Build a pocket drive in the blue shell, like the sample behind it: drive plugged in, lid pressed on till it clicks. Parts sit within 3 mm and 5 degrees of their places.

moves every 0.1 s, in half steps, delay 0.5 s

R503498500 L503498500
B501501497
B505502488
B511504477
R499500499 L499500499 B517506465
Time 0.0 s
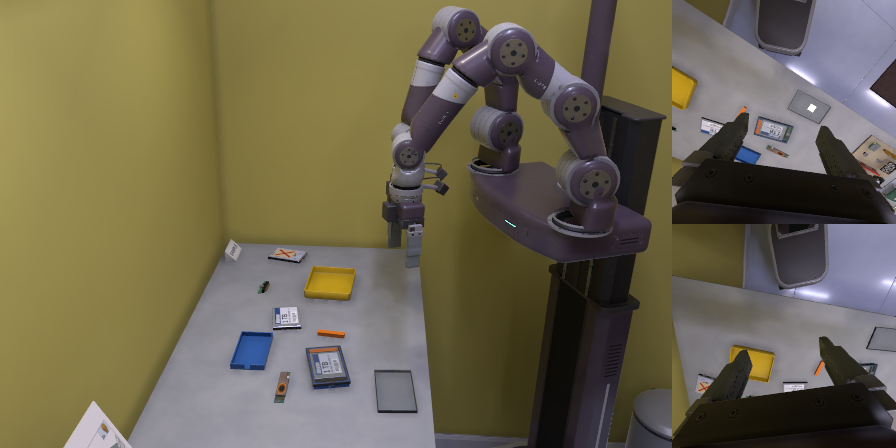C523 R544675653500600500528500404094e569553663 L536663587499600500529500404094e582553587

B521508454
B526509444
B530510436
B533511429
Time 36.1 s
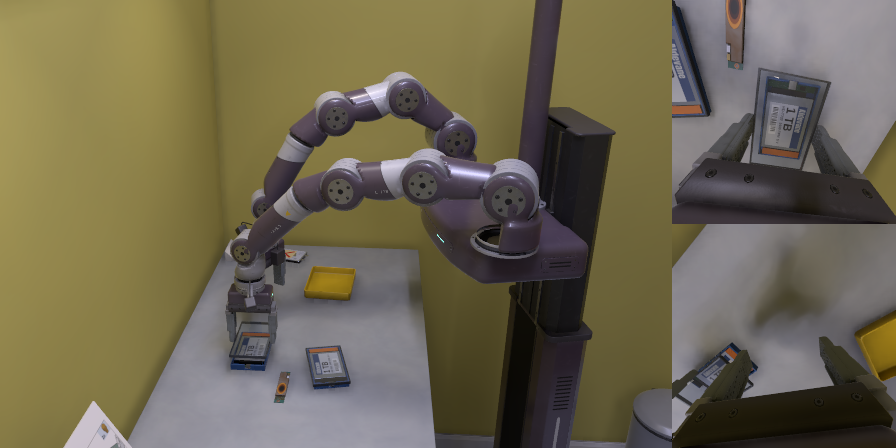C523 R459712636500600499552501585094e500598642 L452719593500600500400500507082e506620579

L503510497
L501506499
L503506497
L504506499
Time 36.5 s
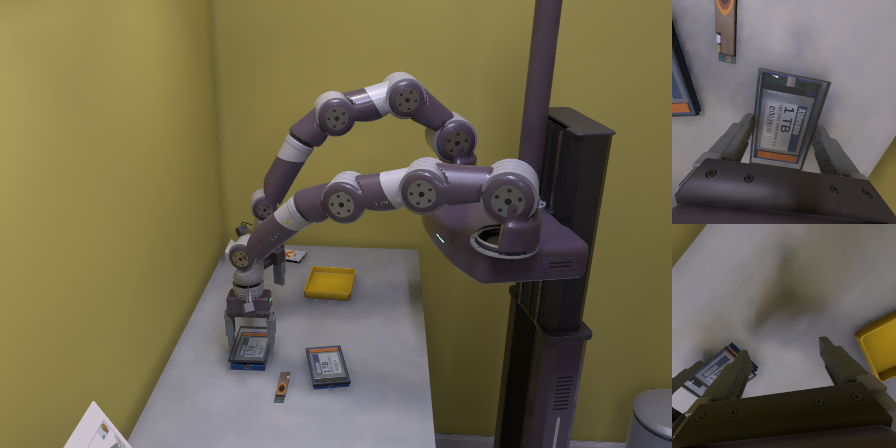C523 R459712636500600499552501585094e500598642 L452724594500600500400500506082e507627579

hold
hold
L504500499500500500510
L504500499500500500508
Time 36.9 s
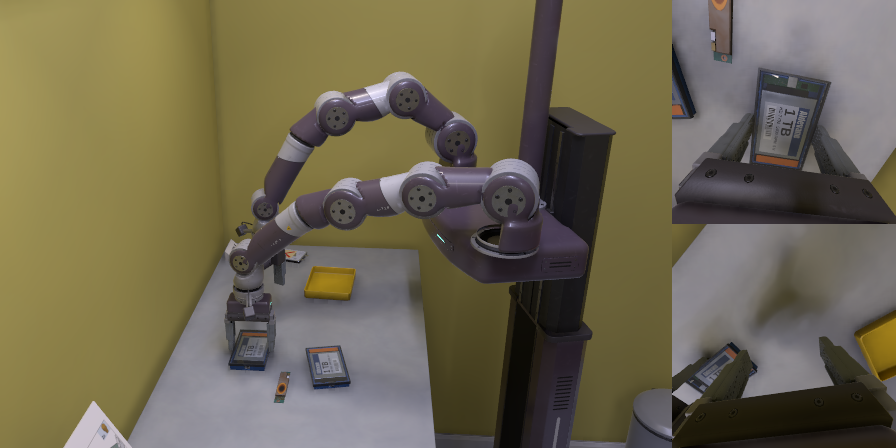C523 R459712636500600499552501585094e500599642 L452726594500600500400500506082e508630579

hold
hold
hold
L501494499
L501492499
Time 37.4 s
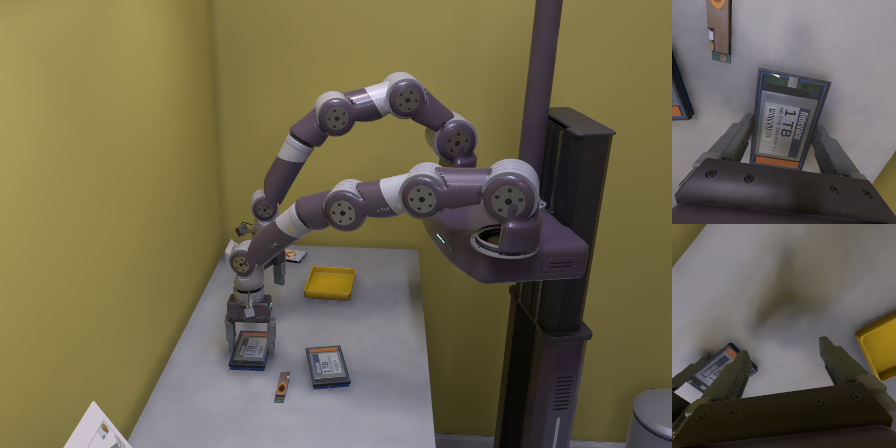C523 R459712636500600499552501585094e500599642 L452727594500600500400500506092e508630579

L503484497
L504478499
L504482499
hold
hold
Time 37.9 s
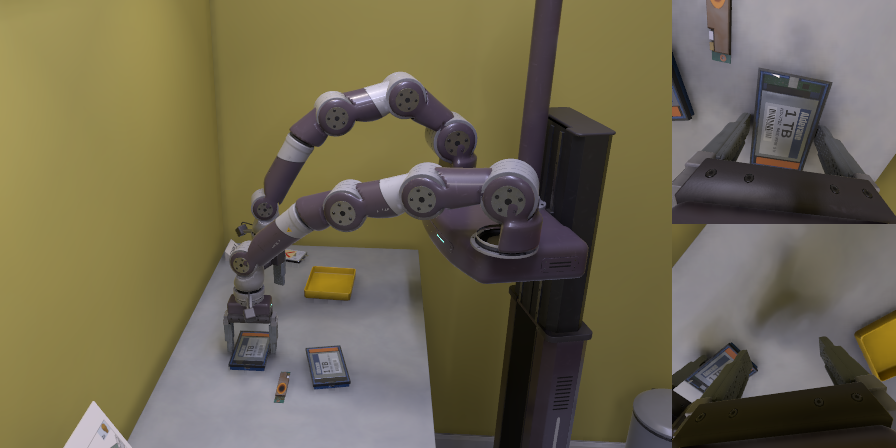C523 R459712636500600499552501585094e500598642 L452726594500600500400500506090e508630579

L501498499500500500466
hold
hold
hold
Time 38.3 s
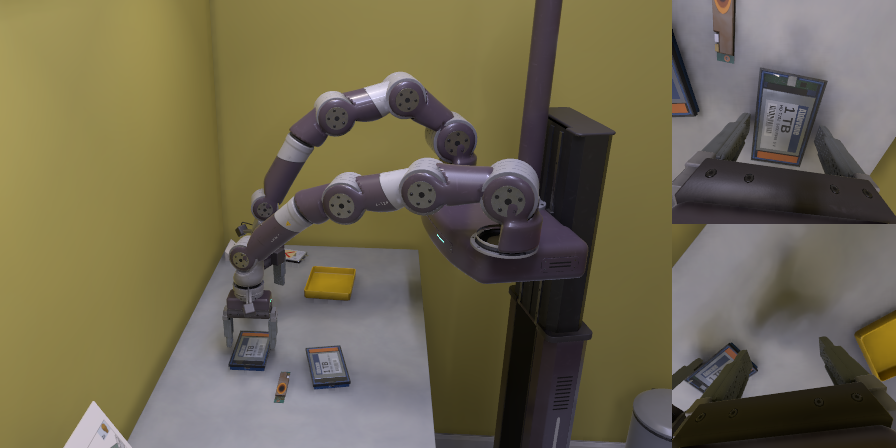C523 R459712636500600499552501585094e500598642 L452723594500600500400500506090e507626579

L504498499
L504500499
L504502499
L503506500
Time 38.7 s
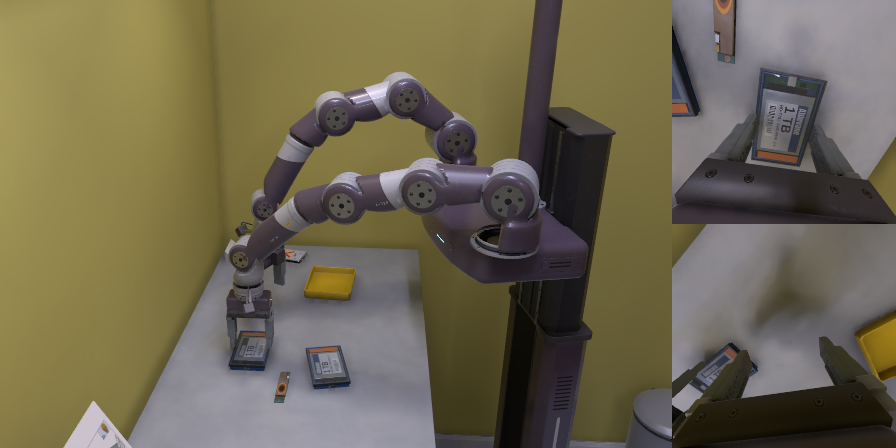C523 R459712636500600499552501585094e500598642 L452723594500600500400500506056e507626579

L503510500
L504514499
L503512497
L503516497
L503520497
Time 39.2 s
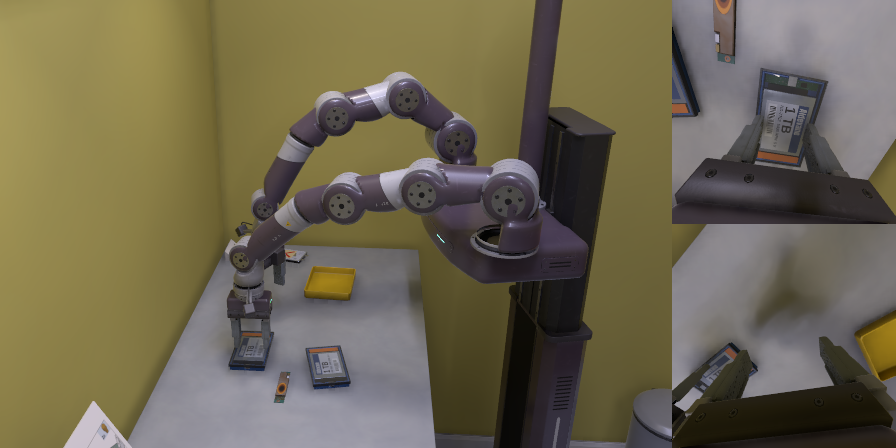C523 R459712636500600499552501585094e500598642 L452724594500600500400500506056e507627579

hold
hold
L504500496
L506484497500500500538
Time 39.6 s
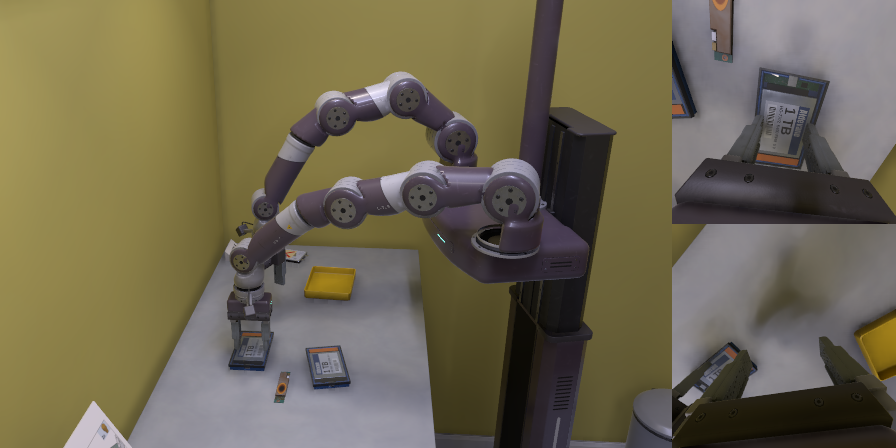C523 R459712636500600499552501585094e500599642 L452725594500600500400500506056e508630579

L510472496
L519460496
R506494500 L534442493
L544424489
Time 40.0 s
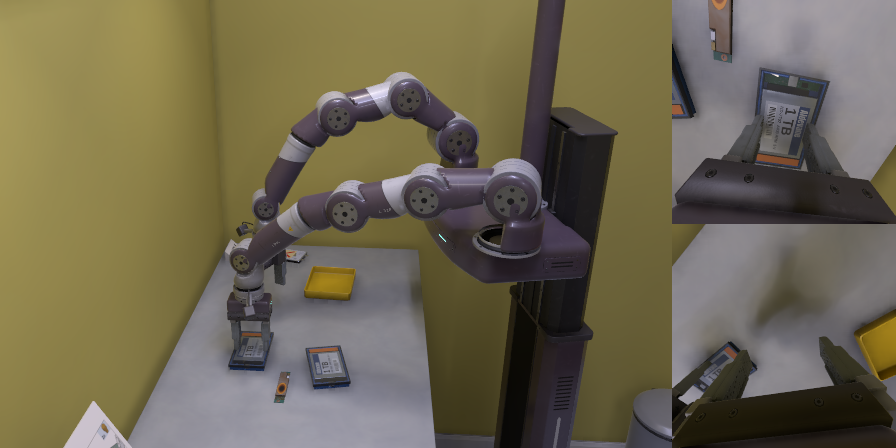C523 R459712636500600499552501585094e500599642 L452725594500600500400500506056e508630579

L546420488
L543428488
L532448490
L519466494
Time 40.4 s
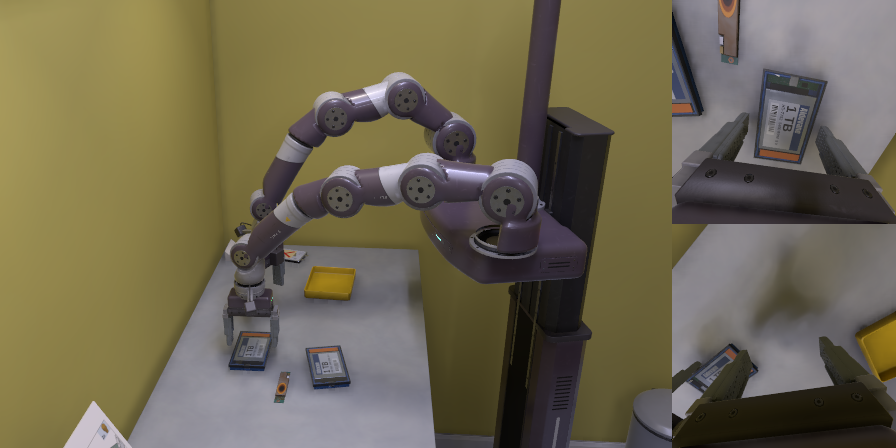C523 R459712636500600499552501585094e500598642 L454720594499600500400499506094e507615580

L510484496
hold
L504498499
hold
